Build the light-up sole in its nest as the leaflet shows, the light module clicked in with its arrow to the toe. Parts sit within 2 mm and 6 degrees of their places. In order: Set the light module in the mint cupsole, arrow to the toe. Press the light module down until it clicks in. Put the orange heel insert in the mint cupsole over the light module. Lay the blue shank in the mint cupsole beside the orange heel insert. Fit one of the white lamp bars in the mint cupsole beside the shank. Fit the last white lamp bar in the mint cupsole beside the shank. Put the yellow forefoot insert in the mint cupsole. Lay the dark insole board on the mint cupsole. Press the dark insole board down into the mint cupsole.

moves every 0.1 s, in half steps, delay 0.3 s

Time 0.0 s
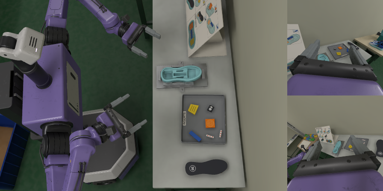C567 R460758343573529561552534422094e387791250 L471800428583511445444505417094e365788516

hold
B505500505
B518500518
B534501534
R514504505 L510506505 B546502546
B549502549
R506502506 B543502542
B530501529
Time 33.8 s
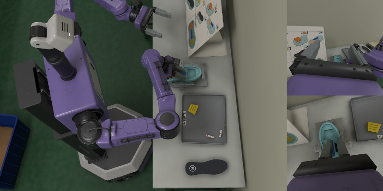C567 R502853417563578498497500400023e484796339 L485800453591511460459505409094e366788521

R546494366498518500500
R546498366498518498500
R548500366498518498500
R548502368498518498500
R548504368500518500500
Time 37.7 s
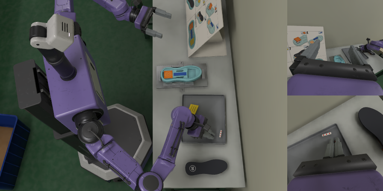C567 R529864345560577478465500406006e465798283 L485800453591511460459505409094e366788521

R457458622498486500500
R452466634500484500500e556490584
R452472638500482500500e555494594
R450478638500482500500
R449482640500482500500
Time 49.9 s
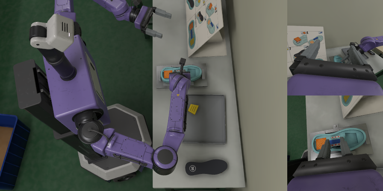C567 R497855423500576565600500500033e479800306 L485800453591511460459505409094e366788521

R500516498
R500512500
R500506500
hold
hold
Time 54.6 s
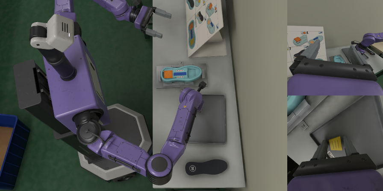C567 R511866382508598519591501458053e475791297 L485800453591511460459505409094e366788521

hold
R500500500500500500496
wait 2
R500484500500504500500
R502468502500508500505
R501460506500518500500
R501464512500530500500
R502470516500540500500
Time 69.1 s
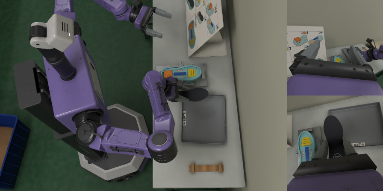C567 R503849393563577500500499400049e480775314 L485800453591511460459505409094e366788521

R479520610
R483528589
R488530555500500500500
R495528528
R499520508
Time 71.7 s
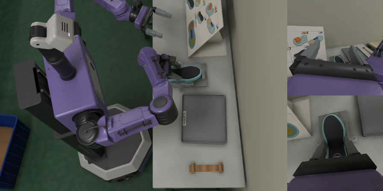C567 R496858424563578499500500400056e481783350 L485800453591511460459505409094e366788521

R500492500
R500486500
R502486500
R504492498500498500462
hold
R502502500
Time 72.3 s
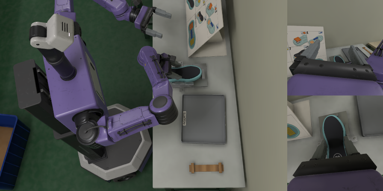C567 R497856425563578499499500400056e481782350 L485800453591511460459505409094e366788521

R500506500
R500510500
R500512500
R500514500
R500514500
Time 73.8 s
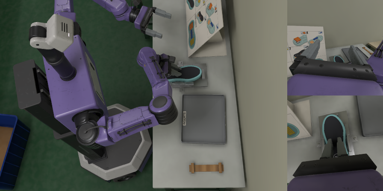C567 R496858424564577500500500400018e481782350 L485800453591511460459505409094e366788521

R502504500
R506504501
R508506501
hold
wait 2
R506490499
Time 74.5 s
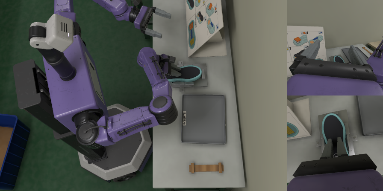C567 R496858424563578500500500400018e481783350 L485800453591511460459505409094e366788521

R507474495
R509456475
R507446450500500500540
R508444420500500500540
R510446401500500500540
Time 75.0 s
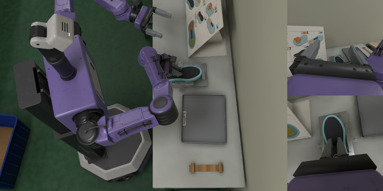C567 R497856424563578500500500400018e481782349 L486800453591511460459504409094e366788521

R513448389500500500540
R514448385500502500536
R512448387
R511448393
R510456406498500500500
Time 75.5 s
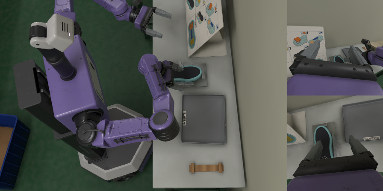C567 R499845407563578500500500400094e482774332 L485800453591511460459505409094e366788521

R508462424
R506474444
R504482464
R502490480
hold
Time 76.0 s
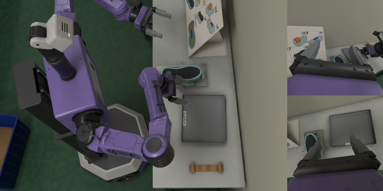C567 R501836387563578500500500400094e477770309 L485800453591511460459505409094e366788521

hold
hold
hold
hold
hold
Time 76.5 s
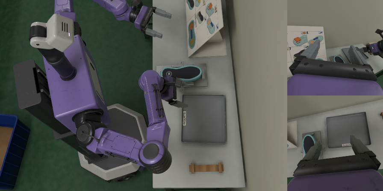C567 R502834384563578500500500400094e474769303 L485800453591511460459505409094e366788521

hold
hold
hold
hold
hold
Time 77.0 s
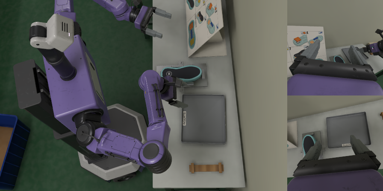C567 R502834384563578499500500400094e474769304 L485800453591511460459505409094e366788521

done
